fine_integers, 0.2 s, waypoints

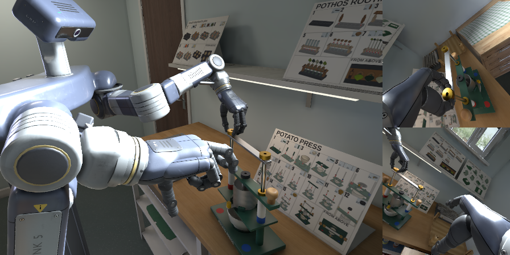R 381 -349 440, 36 24 -90, 84 34 43, 96, tips 15 -12 123, 24 105 124, 7 106 126, -10 40 66, -21 39 60. L 527 86 353, -1 1 -100, -55 84 1, 24, tips 17 -28 124, 24 -66 125, 7 -68 125, -10 -41 57, -22 -41 52. Base. Camera 358 -678 675, 3 93 -37, 100 -6 -6
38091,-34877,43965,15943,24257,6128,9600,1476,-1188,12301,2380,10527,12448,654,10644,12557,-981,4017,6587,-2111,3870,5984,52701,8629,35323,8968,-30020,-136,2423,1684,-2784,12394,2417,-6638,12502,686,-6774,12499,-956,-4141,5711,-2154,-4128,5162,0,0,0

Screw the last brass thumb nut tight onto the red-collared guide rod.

38034,-35018,43942,15945,24260,6129,9594,1489,-1200,12298,2378,10549,12441,651,10661,12555,-988,4033,6513,-2126,3914,5947,52787,8511,35356,15745,-27076,-63,2702,1677,-2523,12393,2407,-6785,12498,684,-6927,12490,-967,-4093,5780,-2150,-4018,5281,15,0,-3
